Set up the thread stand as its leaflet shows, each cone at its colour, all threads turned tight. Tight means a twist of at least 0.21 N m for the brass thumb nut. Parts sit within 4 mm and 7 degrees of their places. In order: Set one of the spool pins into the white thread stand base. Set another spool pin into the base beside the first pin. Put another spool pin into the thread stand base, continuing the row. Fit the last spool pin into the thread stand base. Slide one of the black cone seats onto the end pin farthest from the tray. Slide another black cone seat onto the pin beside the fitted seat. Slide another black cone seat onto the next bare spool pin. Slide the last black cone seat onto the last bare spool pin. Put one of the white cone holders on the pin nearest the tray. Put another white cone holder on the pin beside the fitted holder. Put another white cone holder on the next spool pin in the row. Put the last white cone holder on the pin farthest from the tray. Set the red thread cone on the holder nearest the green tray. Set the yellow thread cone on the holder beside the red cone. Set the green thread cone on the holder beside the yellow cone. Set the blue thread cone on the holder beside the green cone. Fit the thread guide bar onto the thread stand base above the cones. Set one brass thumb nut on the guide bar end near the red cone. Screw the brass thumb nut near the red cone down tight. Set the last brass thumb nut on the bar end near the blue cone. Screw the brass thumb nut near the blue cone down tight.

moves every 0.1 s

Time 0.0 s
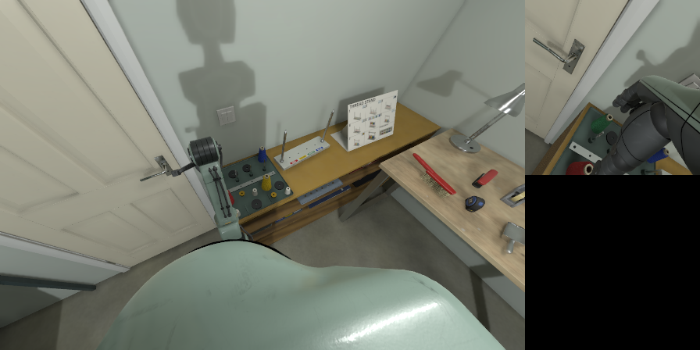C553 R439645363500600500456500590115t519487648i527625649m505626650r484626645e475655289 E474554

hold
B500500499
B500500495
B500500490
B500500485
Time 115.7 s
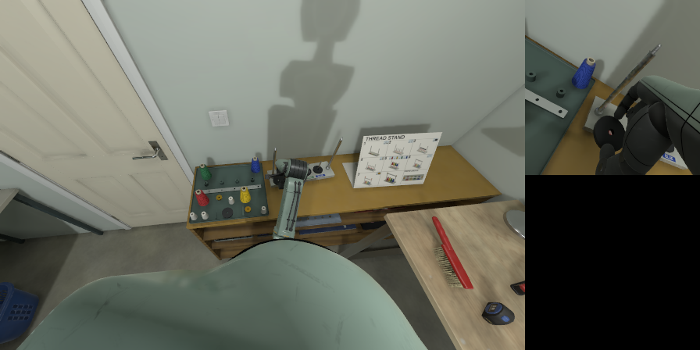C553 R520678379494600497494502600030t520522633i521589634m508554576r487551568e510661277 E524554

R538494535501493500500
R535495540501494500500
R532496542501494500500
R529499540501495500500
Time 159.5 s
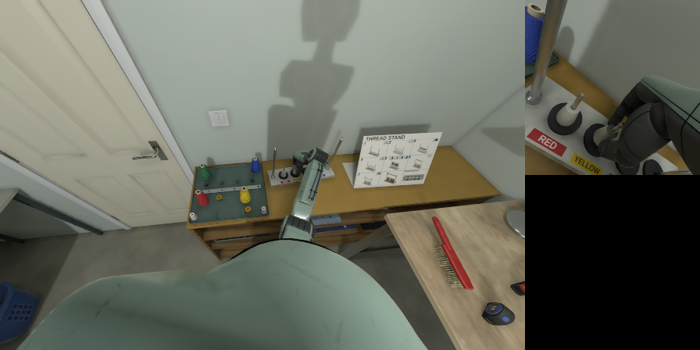C553 R546697410500600501480499598014t520533648i521577650m508554576r487552568e525646301 E524554

R500481500t500492500i499509500m500501504r500498505
R500471500t500490500i499511499m500498508r500497508
R499465499i499509500m500498510r500497508
R494468492i500505500m500500507r500499506
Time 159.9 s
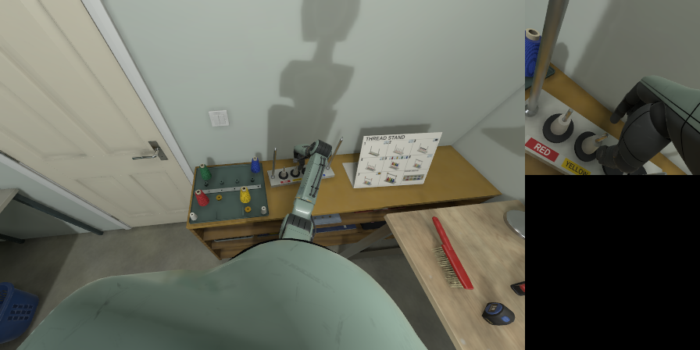C553 R545684410500600502480498598028t520523648i519589650m508553585r487548576e525646302 E524554

R486476483t500499500m500500506r500500504
R477486472499499500500m500500503r500500503
R470494464m500499503
R467501460499499500500
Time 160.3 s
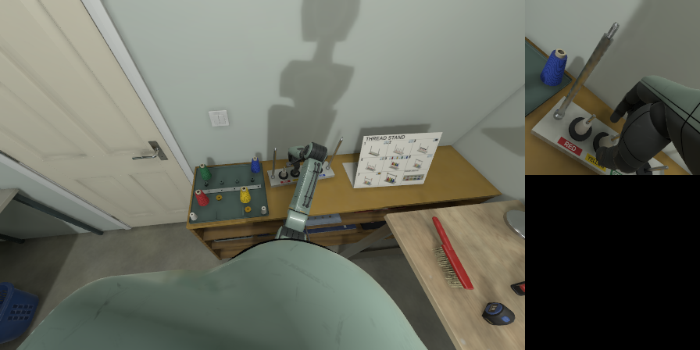C553 R535678397501600502479498598029t519523648i520590650m508553589r487548579e520652294 E524554

R467504459
R467507459499499501500
R466508459499498501500
R467509459
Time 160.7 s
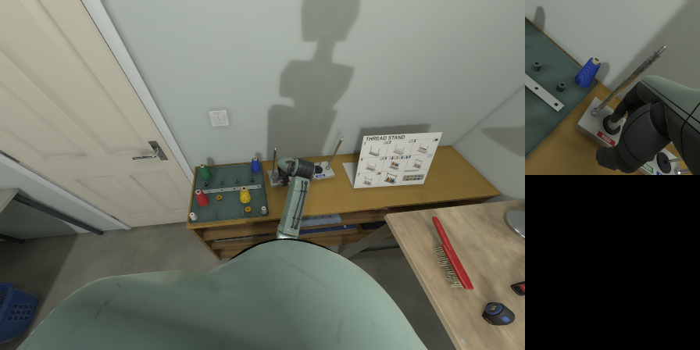C553 R520681378500600502478498597029t519523648i520590650m508552590r487548580e511660277 E524554

R467510459498499501500
R467512460498499501500
R468514461
R471517465
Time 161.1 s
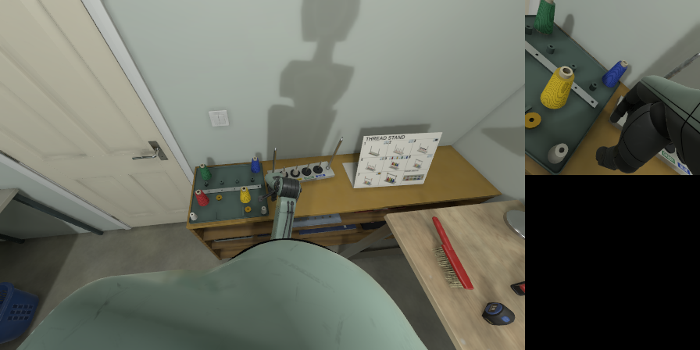C553 R506686361500600501477499597029t519523648i520590650m508552590r487548580e504665258 E524554

R475518470499499501500
R482520478
R488522486
R494520493
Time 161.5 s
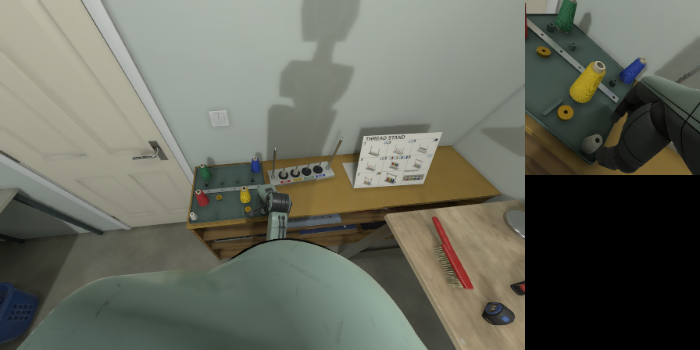C553 R499695352500600500476500597029t520523648i520590650m508552590r487548580e502665244 E524554

R499514498
R500508500
hold
hold
hold
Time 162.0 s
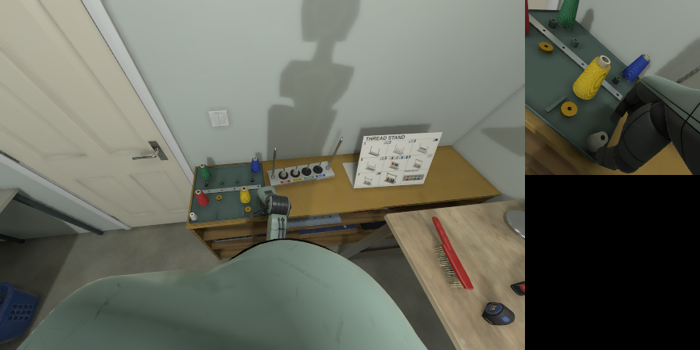C553 R498698352499600500476500597029t520523648i520590650m508552590r487548580e502665242 E524554

R490497497
R479493494
R468491491
R459490489
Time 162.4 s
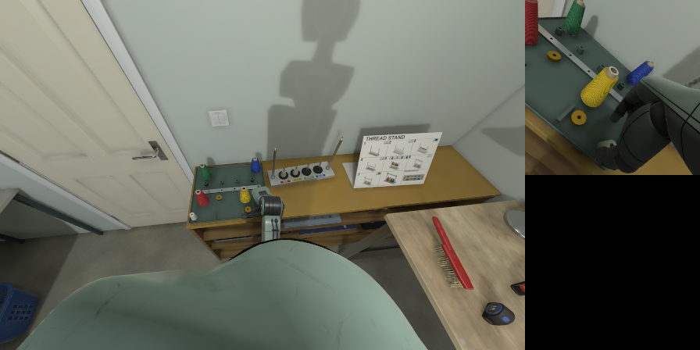C553 R490696350500600500476500597029t519523648i520590650m508552590r487548580e502665240 E524554

R452490489
R448490492
R447492494
R446493495
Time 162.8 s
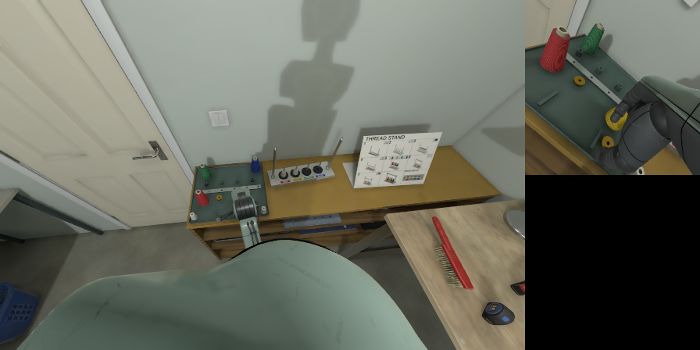C553 R467692346500600500477500597029t519523648i520590650m508552590r487548580e504665241 E524554

R446494496
R446494497
R446495497
R446496498
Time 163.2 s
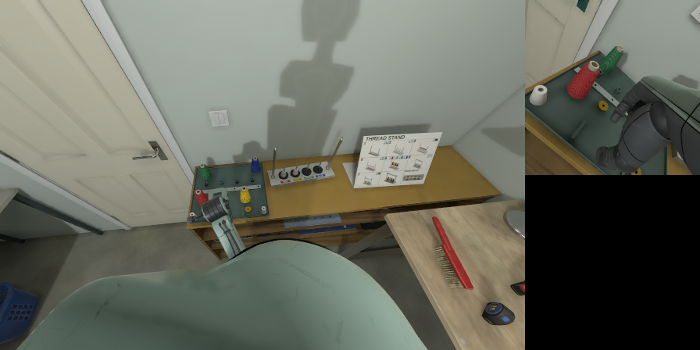C553 R443689344500600500477500597029t519523648i520590650m508552590r487548580e499665250 E524554

R446498498
R447499498500499500500
R451503499
R456507501
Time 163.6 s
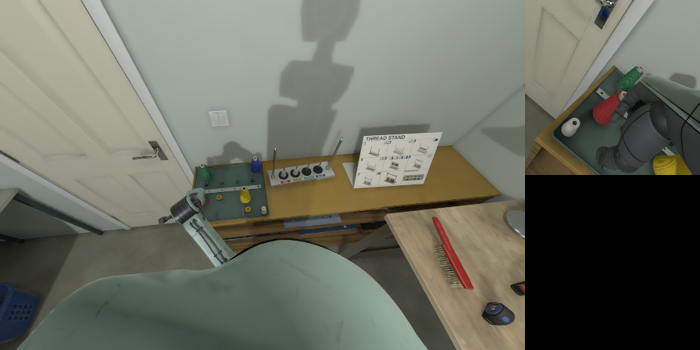C553 R420689343501600500476500597029t519523648i520590650m508552590r487548580e489664259 E524554

R467513501
R478517500
R490517500
R498514500
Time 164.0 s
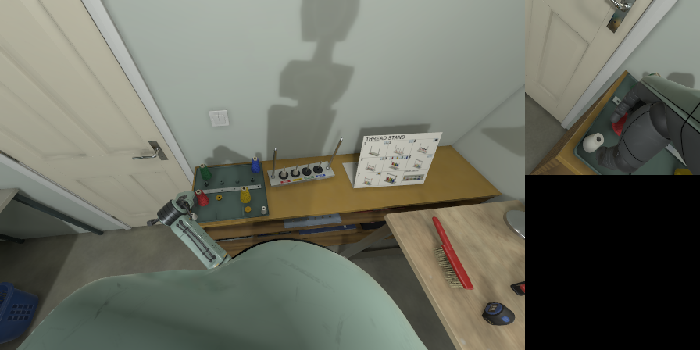C553 R409696343501600500476500597029t520523648i520590650m508552590r487548580e484662262 E524554

R501508500
hold
R500500500
hold
R500502500t500501500i500499500
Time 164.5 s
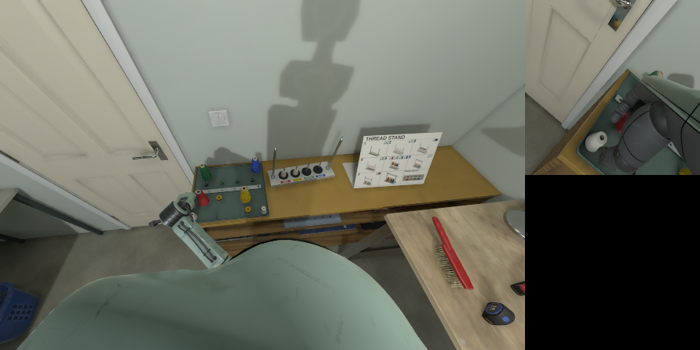C553 R409698343500600500476500597029t520523648i520590650m508552590r487548580e484663261 E524554

R500508500t500505500i500495500
R500514500
R500516499i500495500
R500515499t500503500i500495500
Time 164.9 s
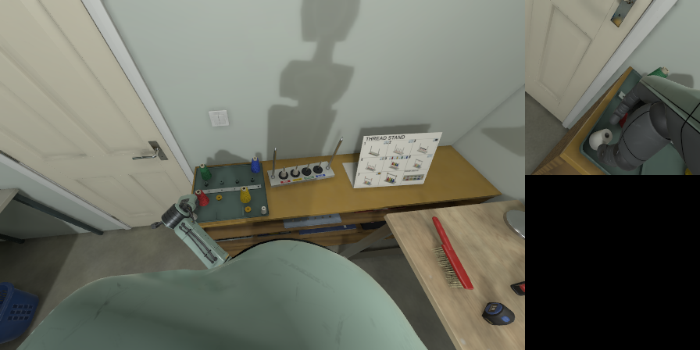C553 R409703343500600500476500597022t520527648i520585650m508552590r487548580e485663261 E524554

R500511500500500501500t500503500i500495500
R501507500t500503500i500495500
R501503500t500503500i501495500
R500501500t500504500i501495500
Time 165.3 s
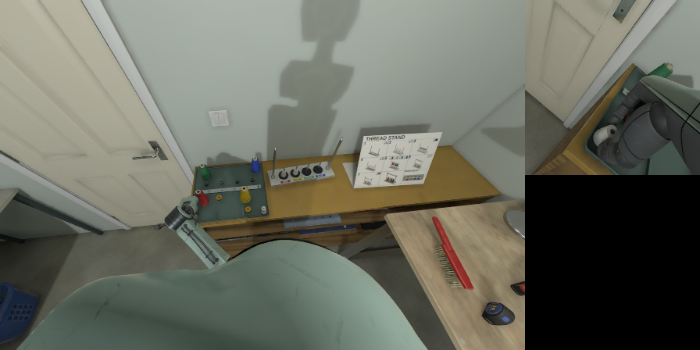C553 R409707343499600500476500597017t520530648i520579650m508552590r487548580e486663260 E524554

Ri501495500
Rt499504500i500495500
Rt499504500i500495500
Rt500502499i500498499
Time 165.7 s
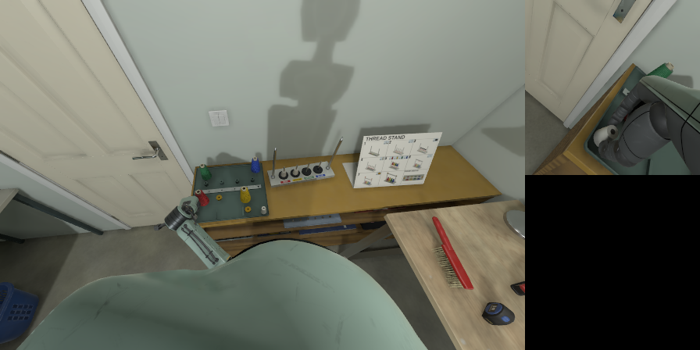C553 R409707343499600500476500597012t519533649i521575651m508552590r487548580e486663260 E524554

Rt501507498i501493497m500500497r500500498
Rt502512497i502489496m500499496r500500496
R500497500i502489497
R500492500t501512497m500500496r500500496
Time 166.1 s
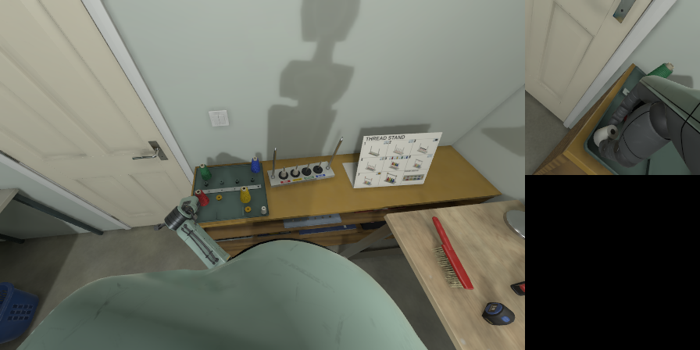C553 R409706343499600500476500597010t520534648i521574650m508552586r487548576e486663260 E524554

R500488500i502489497m500500496r500500497
R500486500m500500496r500500497
R500485500m500500496r500501497
R500485500
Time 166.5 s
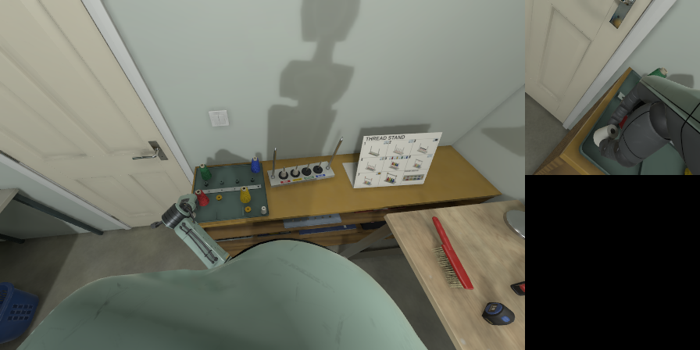C553 R409700343499600500476500597009t520535648i522574650m508552582r487549572e485663261 E524554

R500488500m500500496r500501497
R500491500
R500495500m500501497r500501497
R500498500
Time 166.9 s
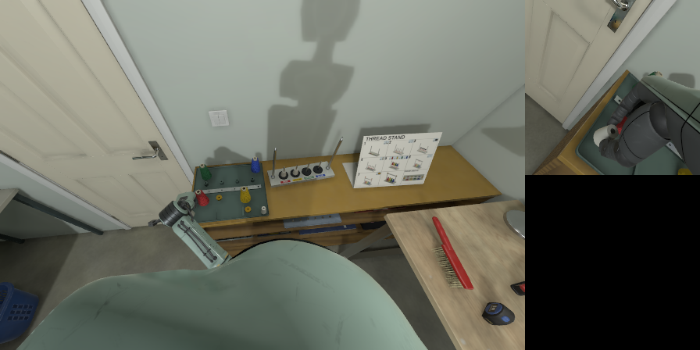C553 R409696343499600500476500597010t520535648i522574650m509552578r487550569e484663262 E524554

hold
Rm500501499r500502499
R502499500
R510494499500501500500
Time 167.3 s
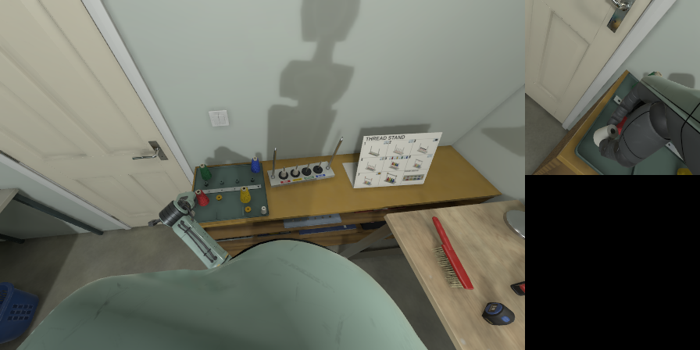C553 R410696343499600500476500597010t520535648i522574650m509554576r487552567e484663261 E524554

R520489499
R531486502
R540483506500501500500
R546482509
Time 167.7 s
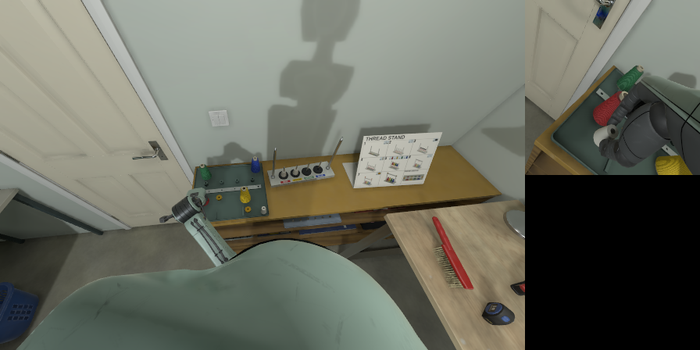C553 R425689345499600500477500597010t520535648i522574650m509554576r487552567e490664259 E524554

R548482512500501499500
R549483514500502499500
R549484516500502499500
R549485516499502499500
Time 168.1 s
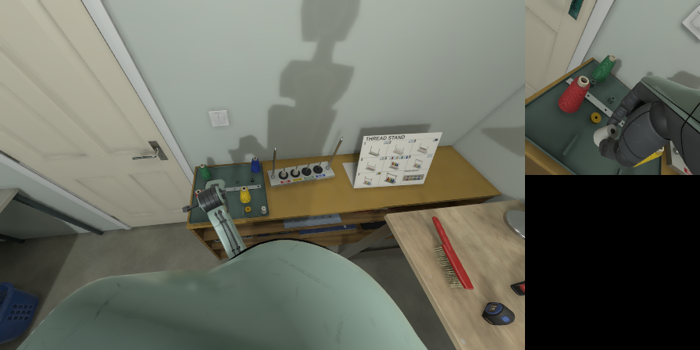C553 R447681351499600500479500598010t520535648i522574650m509554576r487552567e496665257 E524554

R549485517500502499500t502511498
R549486518500502499500
R549487518500502499500
R549488519500502499500
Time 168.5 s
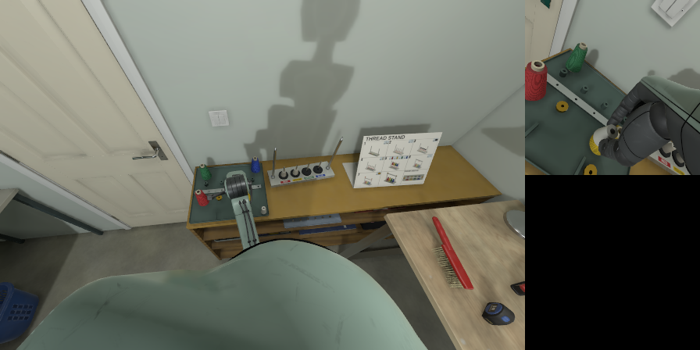C553 R469675359499600500482500598010t520534649i522574650m509554576r487552567e498664260 E524554

R549489520500502499500
R548492521500502499500
R548494522500502499500
R548495522500502499500
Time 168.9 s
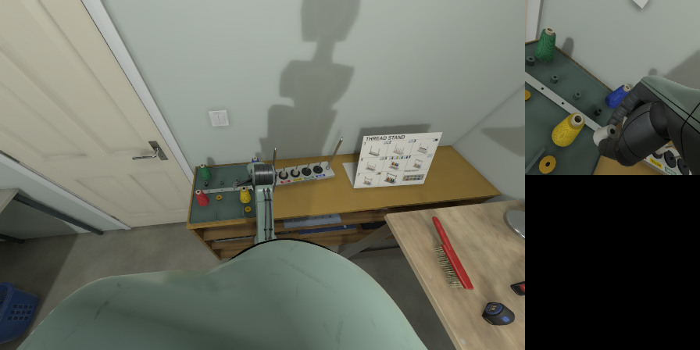C553 R490672369500600499485500599010t520534649i522574650m509554576r487552567e501663268 E524554

R549495523501502499500
R549496523501502499500
R548497523500502499500
R547497524500502499500
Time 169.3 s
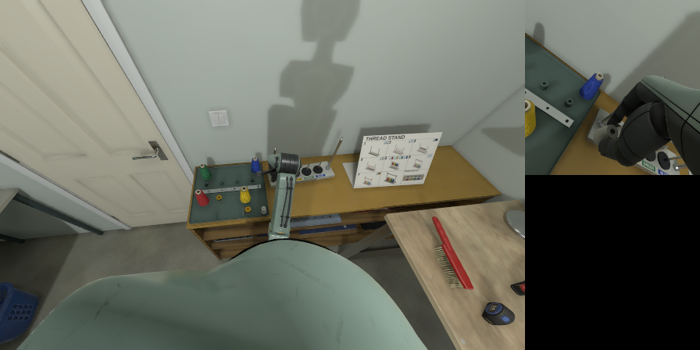C553 R512670379500600500487500599010t520534649i522574650m509554576r487552567e507660278 E524554

R547497525501502500500
R546497526501502500500
R546497528500502499500
R545497529500502499500
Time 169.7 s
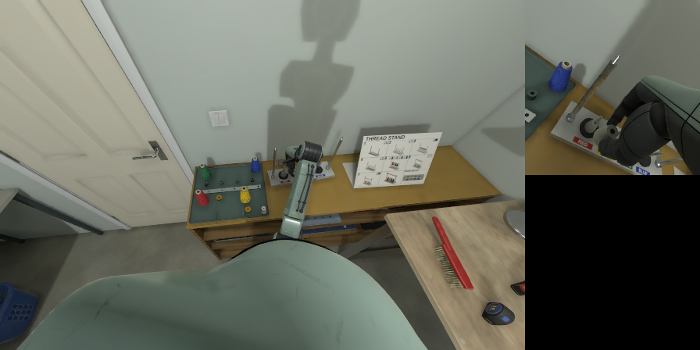C553 R533669391500600499490501599010t520534649i522574650m509554576r487552567e516655290 E524554

R543498530501502499500
R543499531501502499500
R543500531501502499500
R540503529
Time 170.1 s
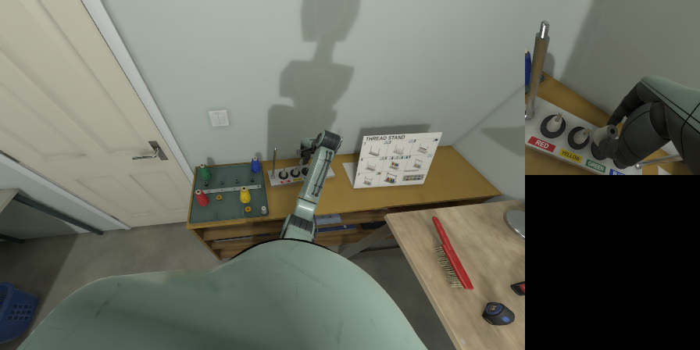C553 R552669405500600499492501600010t520534649i522574650m509554576r487552567e526646302 E524554

R534507526
R526512521
R519515515
R509516508
